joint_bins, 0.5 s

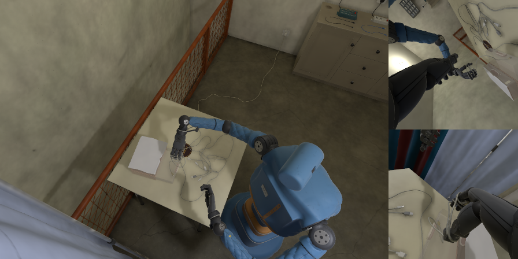R joints 21 55 12 84 91 -87 -56, 482 -486 953, 12 15 -98, 63 76 19, 59, tips 17 9 121, 27 83 125, 6 84 124, -16 84 121. L joints 63 15 -76 92 -46 18 15, 486 -184 1025, 62 -79 0, 79 62 0, 0, tips 67 -95 79, 27 -80 104, 6 -85 111, -16 -79 105. Torso joints 356. Camera 690 181 2377, -21 -48 -85, -93 37 3

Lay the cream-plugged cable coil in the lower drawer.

205 117 75 59 111 109 93 183 128 128 128 128 129 128 128 128 129 128 128 128 128 128 128 128 128 128 128 0 128 128 128 128 128 128 128 128 128 128 128 128 128
